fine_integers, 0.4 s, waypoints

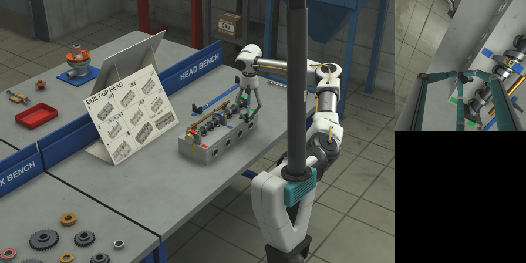R 605 -535 110, 0 0 -100, 99 10 0, 20, tips 0 -16 199, 14 8 200, -15 9 200. Base. Camera -684 1117 1388, 58 -60 -54, -73 -69 -2
60546,-53522,11026,21054,23293,34,2008,0,-1636,19940,1368,832,19965,-1457,866,19988,0,0,0

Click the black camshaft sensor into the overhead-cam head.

61111,-53537,12626,21224,23222,61,503,0,-1664,19918,153,905,19652,-107,819,19587,-57,33,1
